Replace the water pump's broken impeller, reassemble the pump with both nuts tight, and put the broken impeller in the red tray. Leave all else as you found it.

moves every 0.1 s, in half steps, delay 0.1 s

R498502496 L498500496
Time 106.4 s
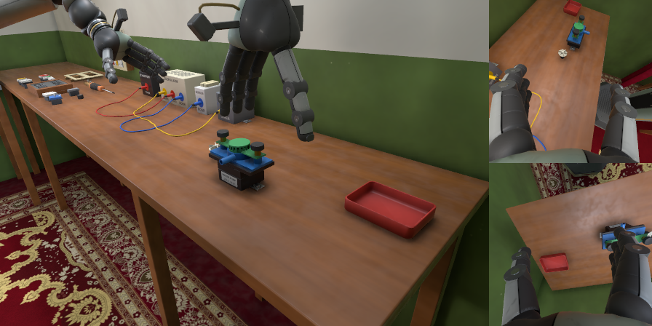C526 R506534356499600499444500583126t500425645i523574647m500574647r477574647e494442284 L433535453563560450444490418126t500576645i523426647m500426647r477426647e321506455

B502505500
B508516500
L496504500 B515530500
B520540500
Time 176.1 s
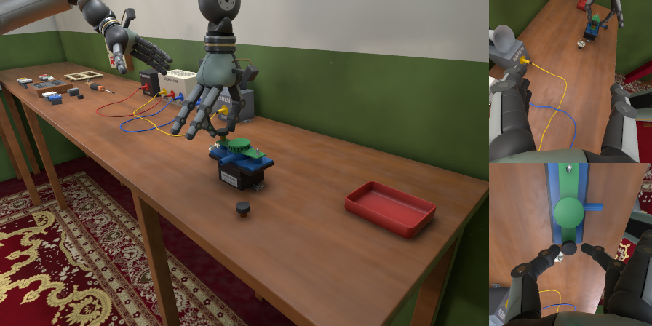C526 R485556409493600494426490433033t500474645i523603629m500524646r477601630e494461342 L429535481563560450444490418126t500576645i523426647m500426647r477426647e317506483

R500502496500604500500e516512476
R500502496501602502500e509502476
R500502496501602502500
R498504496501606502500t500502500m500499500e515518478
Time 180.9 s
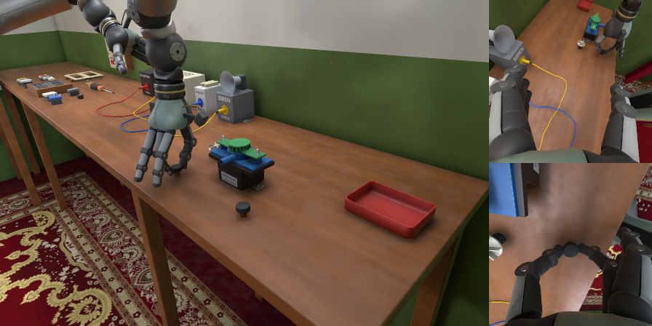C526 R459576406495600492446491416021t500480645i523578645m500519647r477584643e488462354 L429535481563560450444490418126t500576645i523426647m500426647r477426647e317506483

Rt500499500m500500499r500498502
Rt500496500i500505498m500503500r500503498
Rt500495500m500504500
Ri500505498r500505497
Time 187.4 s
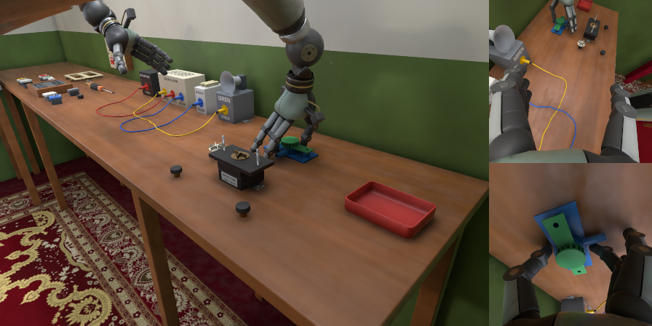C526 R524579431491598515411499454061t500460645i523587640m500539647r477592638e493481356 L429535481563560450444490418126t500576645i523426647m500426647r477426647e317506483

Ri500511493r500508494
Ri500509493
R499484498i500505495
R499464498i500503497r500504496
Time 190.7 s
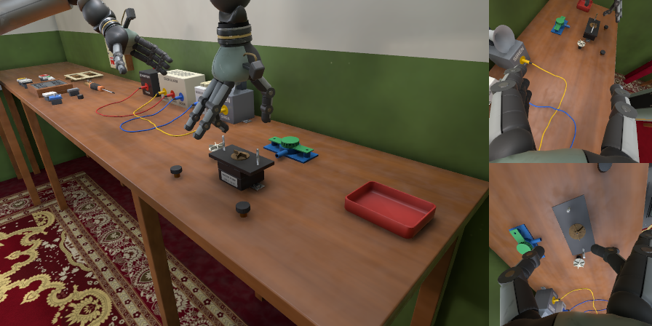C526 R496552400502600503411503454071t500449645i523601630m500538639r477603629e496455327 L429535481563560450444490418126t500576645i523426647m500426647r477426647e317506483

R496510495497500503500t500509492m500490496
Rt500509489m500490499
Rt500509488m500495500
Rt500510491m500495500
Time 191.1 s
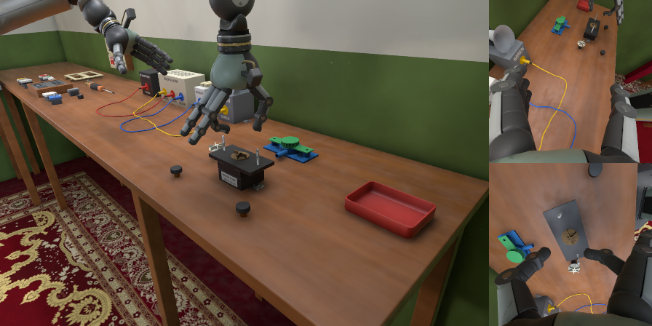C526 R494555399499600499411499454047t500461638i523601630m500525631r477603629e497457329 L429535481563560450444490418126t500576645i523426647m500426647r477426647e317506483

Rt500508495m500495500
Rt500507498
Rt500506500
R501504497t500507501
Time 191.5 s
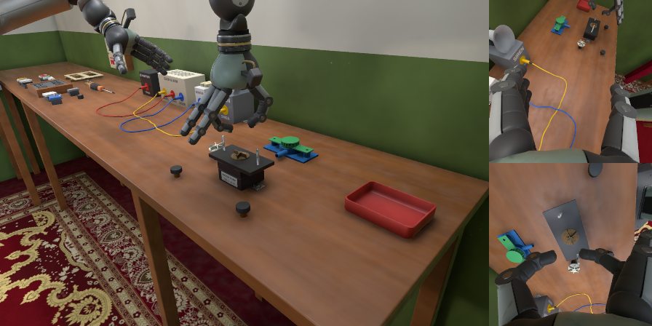C526 R494555399499600499411499454031t500471628i523601630m500520631r477603629e497457329 L429535481563560450444490418126t500576645i523426647m500426647r477426647e317506483

R499508498500504500500
R499512498500508500500t500504500
R499512498500510500500t500500499m500498499
R499512498500510500500t500504497i500499500m500491496r500497502
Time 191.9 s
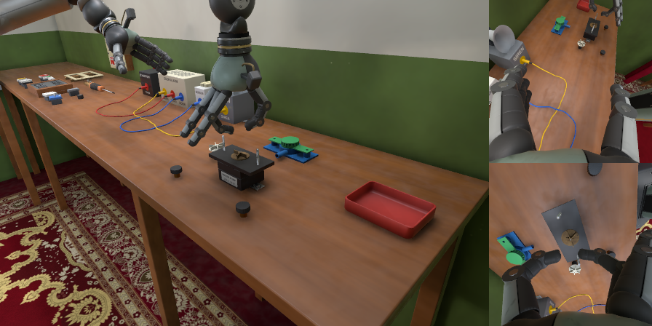C526 R494556399499600499410498457023t500477629i523601630m500518631r477603629e497457329 L429535481563560450444490418126t500576645i523426647m500426647r477426647e317506483

R499512498500508500500t500502500i500501499m500501500r500500499
R499512498502508499500i500503497m500503501r500501499
R499512498502510499500i500504496
R499512498500510500500m500502501
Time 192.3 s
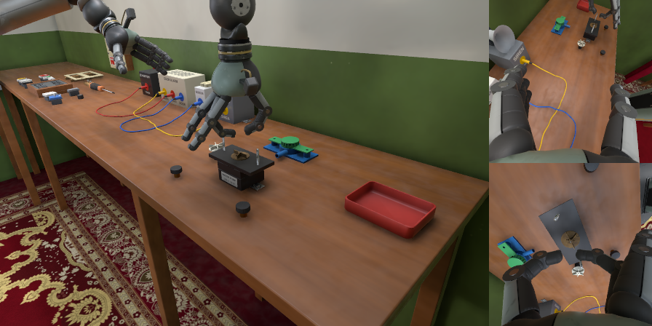C526 R494559399499600499407499463019t500479628i523600632m500517630r477602630e498459330 L429535481563560450444490418126t500576645i523426647m500426647r477426647e317506483

R499512498500508500500i500503497
R499512498500508500500i500502498
R499512498500508500500
R499512498500508500500
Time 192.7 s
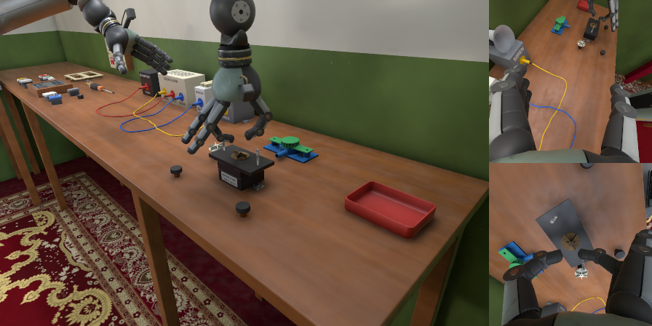C526 R494561399499600499405499469021t500479629i523599632m500519631r477603629e498461330 L429535481563560450444490418126t500576645i523426647m500426647r477426647e317506483

R499512498502508499500
R499512498502506499500i500502498
R499512498500504500500
R499512498
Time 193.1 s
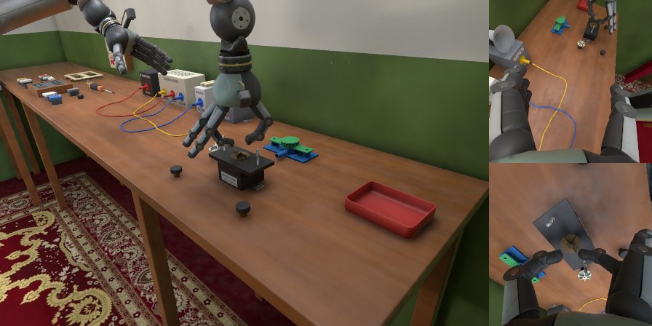C526 R494563399499600500403499475021t500479629i523598633m500519631r477603629e499463330 L429535481563560450444490418126t500576645i523426647m500426647r477426647e317506483

R501512497i500505495
R501512497
R501512497
R499512498
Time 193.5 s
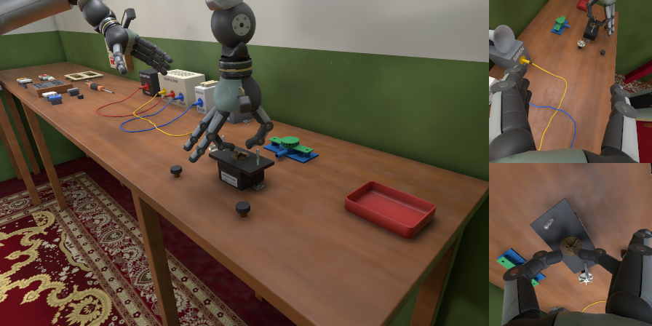C526 R494566399499600499403499476021t500479629i523597634m500519631r477603629e500464331 L429535481563560450444490418126t500576645i523426647m500426647r477426647e317506483

R498514496
R498514496
R500512496
R501512497
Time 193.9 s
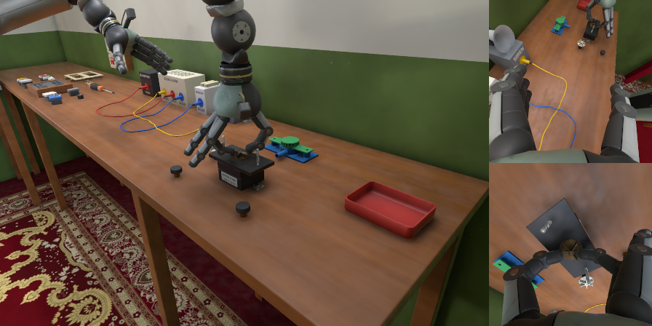C526 R494568399499600499403499476021t500479629i523598634m500519631r477603629e500466332 L429535481563560450444490418126t500576645i523426647m500426647r477426647e317506483

R499512498
R499500498
hold
hold
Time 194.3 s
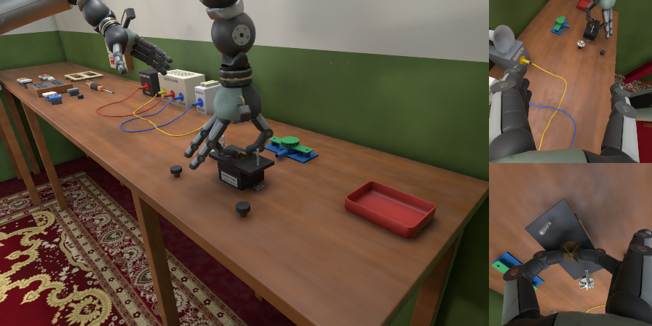C526 R494569399499600500403499476021t500480629i523598634m500518630r477603629e500466332 L429535481563560450444490418126t500576645i523426647m500426647r477426647e317506483

hold
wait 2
Rt500503500m500497500
Rt500505500m500495500
hold
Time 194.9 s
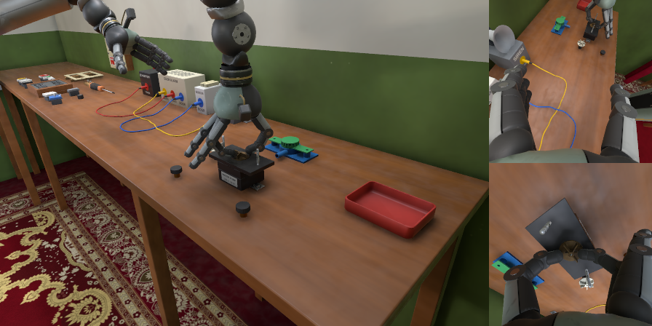C526 R494569399499600499403499476019t500481629i523598634m500517630r477603629e500466332 L429535481563560450444490418126t500576645i523426647m500426647r477426647e317506483

Rt500504500m500495500
Rt500503500m500501500
Rt500503500m500501500
Rt500499500m500499500
Rt500501498i500504497m500493497r500498502
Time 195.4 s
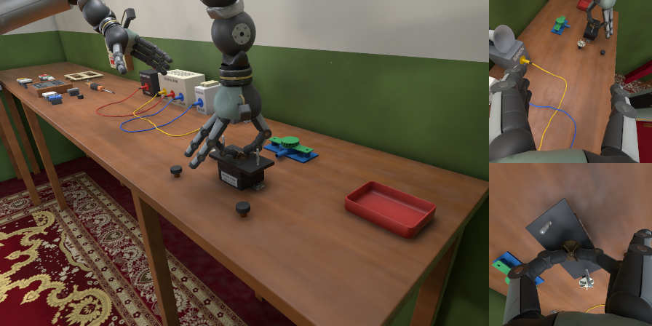C526 R494569399499600500403499476012t500486629i523598634m500516631r477603629e500466332 L429535481563560450444490418126t500576645i523426647m500426647r477426647e317506483

Ri500503497r500496503
Ri500502498r500496504
Rt500503498r500496503
Ri500497503m500493497r500496503
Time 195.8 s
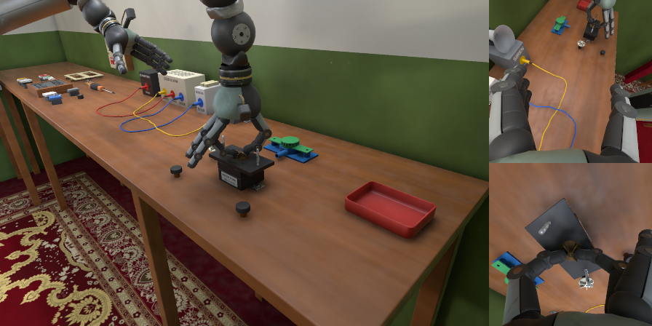C526 R494569399499600499403499476012t500485629i523600631m500514630r477600632e500466332 L429535481563560450444490418126t500576645i523426647m500426647r477426647e317506483

Rt500504498i500495504m500492496r500499501
Ri500496503m500491496r500502498
Rt500505497i500499501m500490495r500504497
Ri500498501
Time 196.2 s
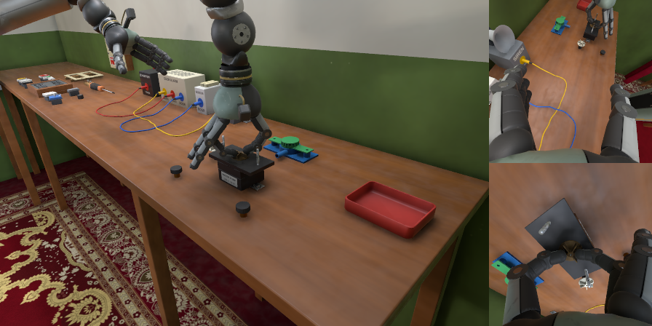C526 R494569399499600499403499476012t500485629i523596635m500514630r477596634e500466332 L429535481563560450444490418126t500576645i523426647m500426647r477426647e317506483

Rt500506497m500489495r500499501
Ri500499501m500488494r500499501
Rt500507496i500498501m500487493
Ri500497502m500486493r500499500
Rt500508495i500499501m500485492
Ri500498501r500499501
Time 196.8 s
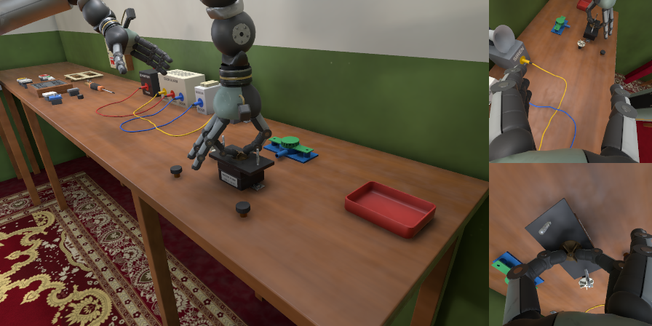C526 R494569399499600500403499476012t500485629i523592637m500514631r477596635e500466332 L429535481563560450444490418126t500576645i523426647m500426647r477426647e317506483

Rm500484491r500495503
Rt500509494i500499500m500483490
Ri500499501r500497502
Rt500510494i500498501m500482489r500497502
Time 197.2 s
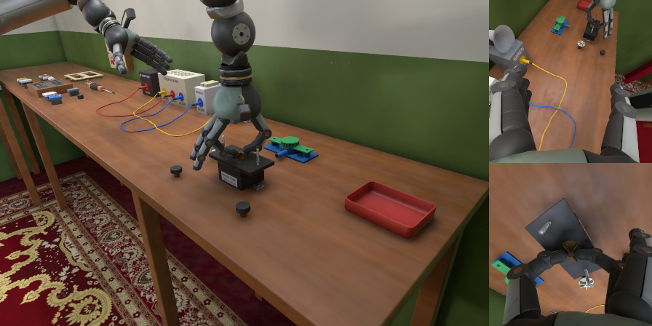C526 R494569399499600500403499476012t500485629i523591638m500514631r477592638e500466332 L429535481563560450444490418126t500576645i523426647m500426647r477426647e317506483

hold
Rt500511493i500498501m500480488r500497502
hold
Rt500512493i500498501m500479487r500498501
hold
Rt500513492m500478486r500498501
Rt500513491i500498501m500477485r500498501
hold
Rt500514490i500498501m500476483r500498501
hold
Rt500515490i500498501m500474482r500498501
hold
Rt500516489i500498502m500473481r500498501
R501498497
R501488497t500516488i500498501m500472479r500498501
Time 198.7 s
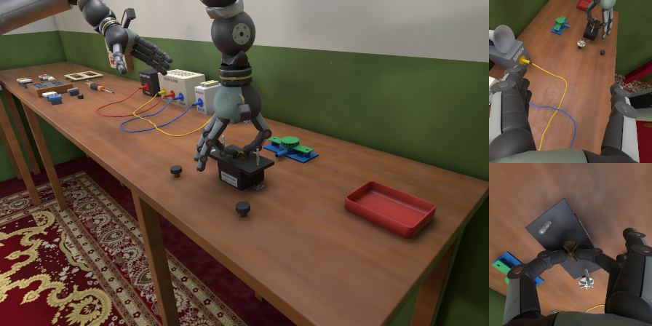C526 R494569399499600500403499476011t500485629i523584642m500515631r477584642e500466332 L429535481563560450444490418126t500576645i523426647m500426647r477426647e317506483

R501478497
R499470498t500518486i500498501m500471477r500498501
R499466498
R499458498i500498501m500471475r500498501
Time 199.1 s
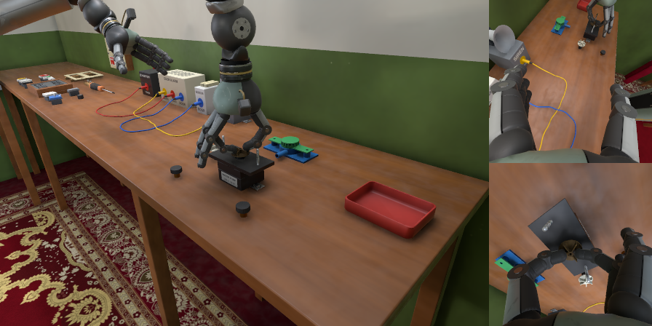C526 R494566399499600499403499476011t500485630i523582643m500514632r477582643e500465331 L429535481563560450444490418126t500576645i523426647m500426647r477426647e317506483

R499458498t500519485i500498501m500470475r500497501
R499464498t500522483i500498501m500468473
R499470498
R498476496
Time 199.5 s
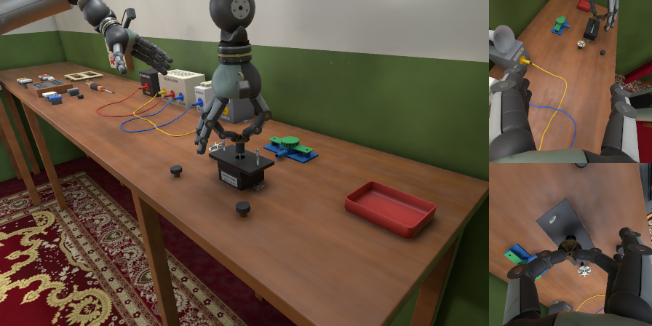C526 R494558399499600500403499476011t500485630i523580644m500513631r477579644e499461329 L429535481563560450444490418126t500576645i523426647m500426647r477426647e317506483

Rt500523482i500498501r500499501
hold
hold
R499500498
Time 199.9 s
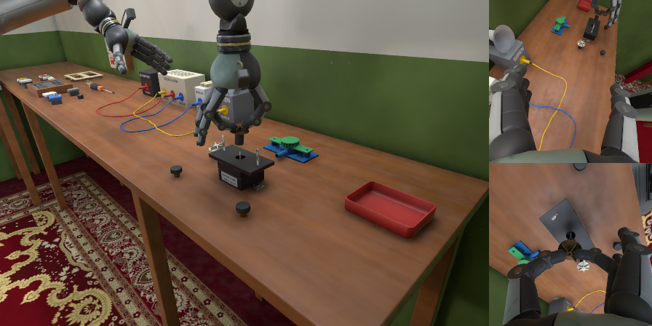C526 R494555399499600500403499476011t500485631i523578645m500513631r477578644e498459329 L429535481563560450444490418126t500576645i523426647m500426647r477426647e317506483

R499500498
R504498494503500497500
R514492487508504492500
R527486477511508486500
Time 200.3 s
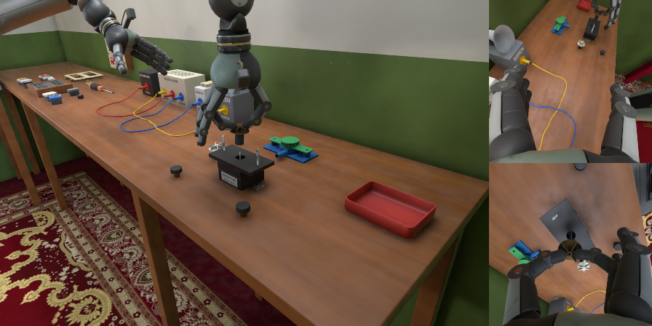C526 R495555399500600500403500476011t500485631i523578645m500513631r477578645e498459328 L429536481563560450444490418126t500576645i523426647m500426647r477426647e317506483

R542480466515512480500e503484442
R554478459519514479500e504486429
R563478455521516478500
R572482449519518479500
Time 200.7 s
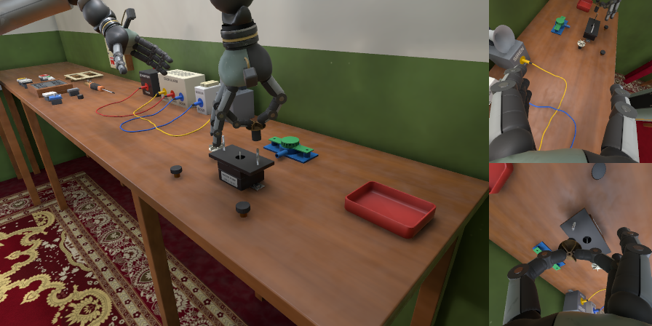C526 R504550393514598511402515485011t500485631i523578645m500513631r477578645e499456315 L429535481563560450444490418126t500576645i523426647m500426647r477426647e317506483

R577488447519518483500
R583490445516518487500
R583496445513518490500e498520429
R584504446510520493500e497520443
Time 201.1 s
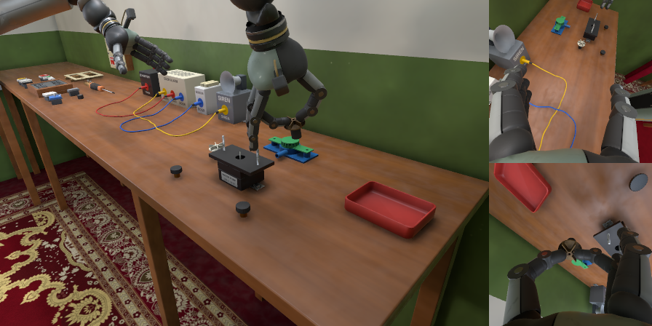C526 R521547382529593521404529501011t500485631i523578645m500513631r477578645e500460296 L429535481563560450444490418126t500576645i523426647m500426647r477426647e317506483

R585510446506520499500e498520455
R582520447504520505500
R579532451500520509500
R572546456494520511500
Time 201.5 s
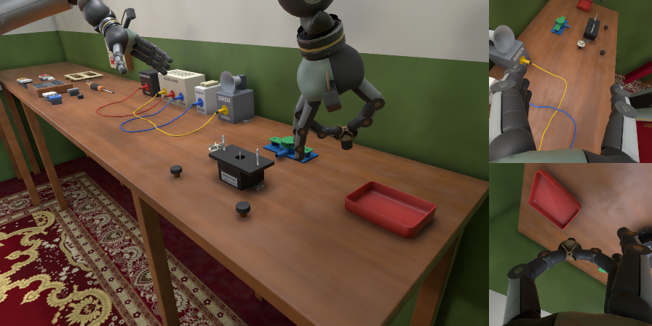C526 R540549371532592522406529517011t500485631i523578645m500513631r477578645e500465285 L429535481563560450444490418126t500576645i523426647m500426647r477426647e317506483

R558560464491518515500
R542564475491516515500
R521552489492512512500t500523480m500468474
R507534495494508507500
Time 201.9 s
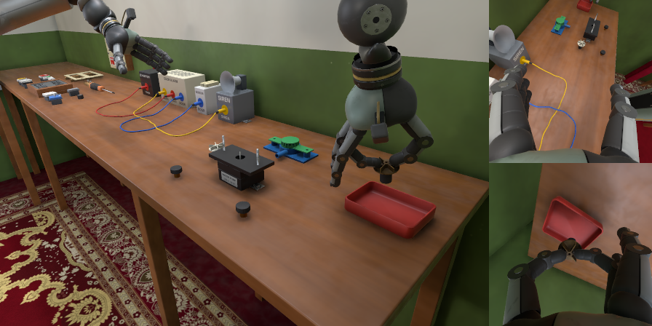C526 R553561363524596512406520529011t500485631i523578645m500513631r477578645e503471291 L429535481563560450444490418126t500576645i523426647m500426647r477426647e317506483

R498516496
hold
R499500498500500500500
hold
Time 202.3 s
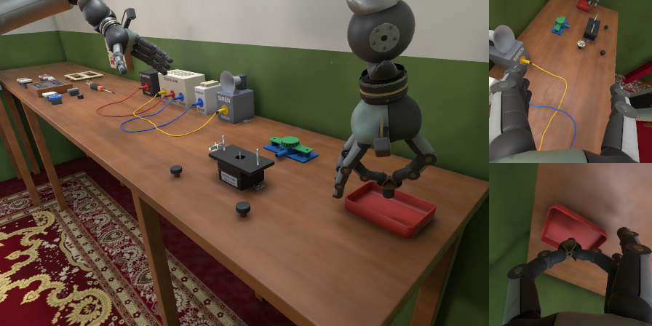C526 R554566362522597509407518532011t500485631i523578645m500513631r477578645e504472294 L429535481563560450444490418126t500576645i523426647m500426647r477426647e317506483

hold
R504514505
R511528510
R510532509
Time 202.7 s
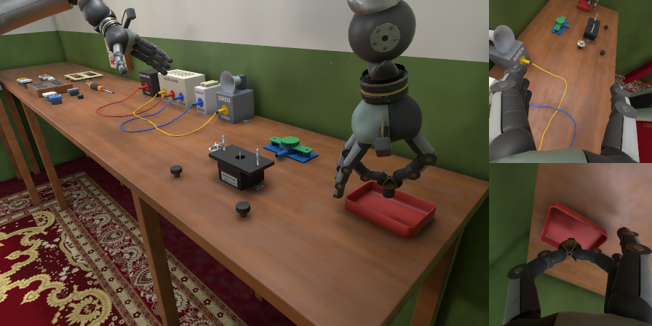C526 R554567363522597509407518532011t500485631i523578645m500513631r477578645e505473295 L429535481563560450444490418126t500576645i523426647m500426647r477426647e317506483

R504530505t500519486m500474483
R500526500t500507496m500490495
R498524496t500499500m500499500
R499514498m500500499
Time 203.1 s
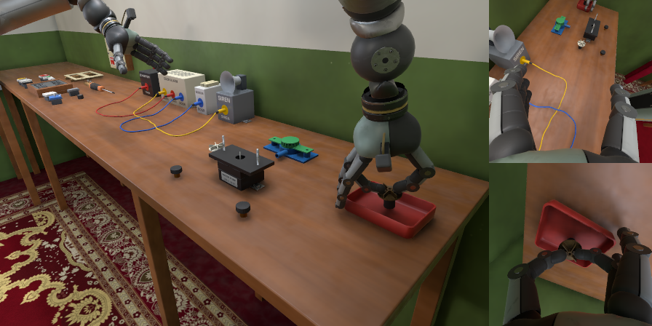C526 R556573364521597509407518532011t500485631i523578645m500513632r477578645e506476298 L429535481563560450444490418126t500576645i523426647m500426647r477426647e317506483

R499506498t500498500m500501500
Rm500502500
Rt500496500m500504500
Rt500493499i500508496m500509500r500508496
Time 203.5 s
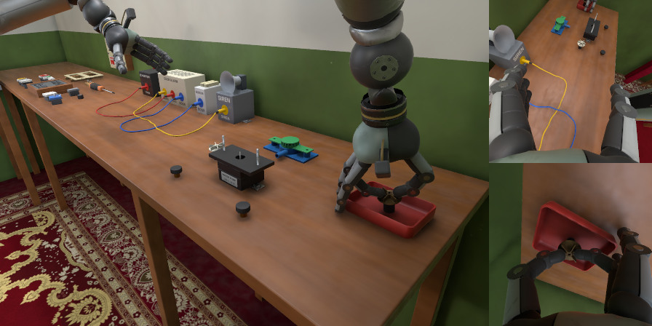C526 R556575364522597509407518532012t500483631i523578645m500513631r477578645e506477298 L429535481563560450444490418126t500576645i523426647m500426647r477426647e317506483

Rt500490499i500514492m500511499r500516491
Rt500492498i500514492m500510499r500517490
Rt500498499i500513491m500507499r500515490
R499500498i500512492m500499500r500510492
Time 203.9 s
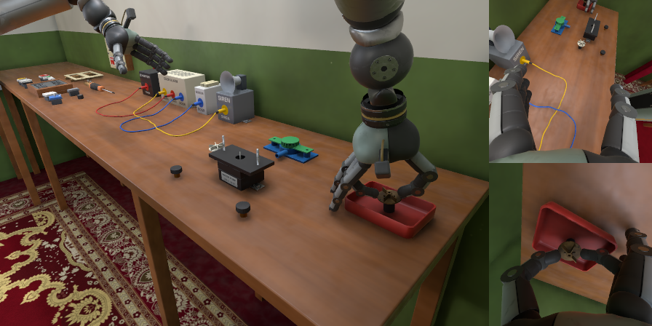C526 R556575364522597509407518532030t500475629i523589639m500523630r477591638e506477298 L429535481563560450444490418126t500576645i523426647m500426647r477426647e317506483

R499498498t500502500i500510493r500507495
Rt500502500m500496500
R499490498r500502498
R499470498i500501499r500501499
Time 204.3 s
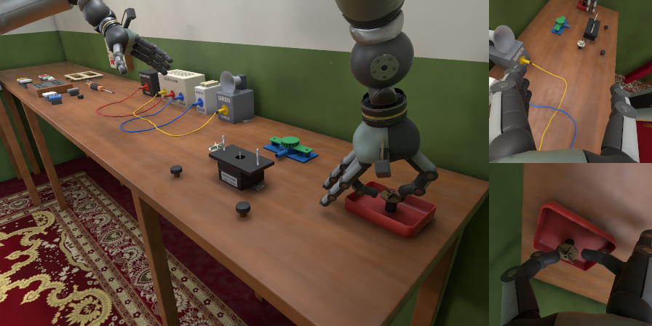C526 R556575364522597509407518532030t500476629i523601630m500523630r477601630e506477298 L429535481563560450444490418126t500576645i523426647m500426647r477426647e317506483

R494448501504498498500i500502498
R485432506508496494500
R472426516512492488500
R453432531513490486500i500503497
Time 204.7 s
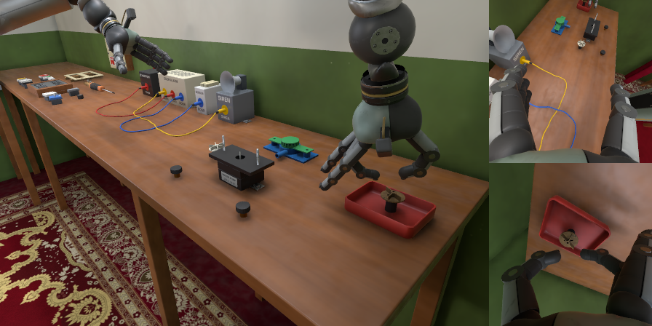C526 R555564365523596512407519531027t500477629i523601631m500522630r477602629e504473294 L429535481563560450444490418126t500576645i523426647m500426647r477426647e317506483

R435442546514490487500e488472481
R426456556511490491500
R421468560509490492500
R420478561506490493500
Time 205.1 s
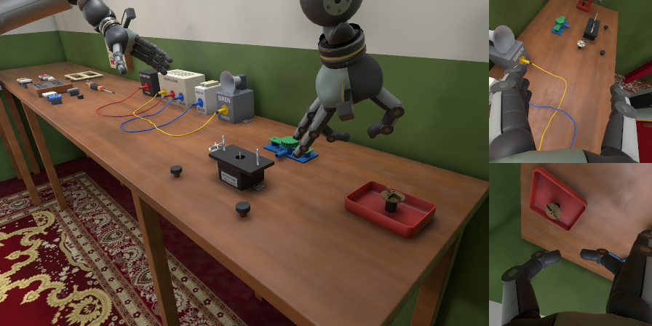C526 R544552373531592522407525527027t500477629i523601631m500522630r477603629e502467289 L429535481563560450444490418126t500576645i523426647m500426647r477426647e317506483

R418484562505490496500
R416490563501490497500e499474557
R418496562498490501500e496470571
R417498564494488502500e495474579
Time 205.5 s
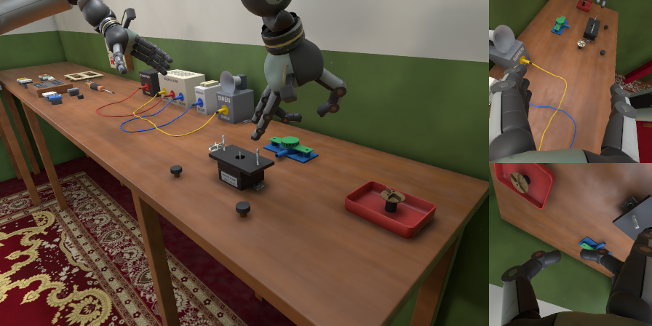C526 R525547389533590528406528520027t500477629i523601631m500522630r477603629e502463297 L429535481563560450444490418126t500576645i523426647m500426647r477426647e317506483

R419504565493490505500e492482588
R419510564491490508500e488486592
R419514564490490511500e483490597
R420520563486490513500
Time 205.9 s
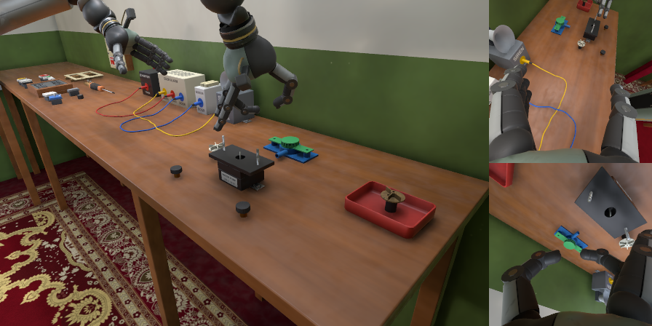C526 R507547404528592526404526511027t500477629i523601631m500522630r477603629e500459316 L429535481563560450444490418126t500576645i523426647m500426647r477426647e317506483

R420528563483490516500
R424538561481488517500
R434546555480490520500
R444560546479490522500
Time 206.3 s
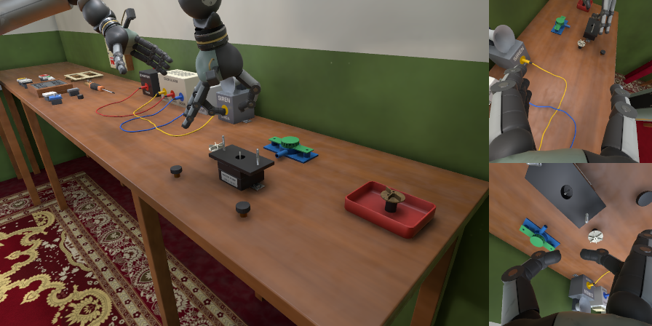C526 R489553418516598515401516501027t500477629i523601631m500522630r477603629e495460339 L429536481563560450444490418126t500576645i523426647m500426647r477426647e317506483

R460562533481492521500
R479552516485494515500
R493534503491496510500e487516530
R497516499
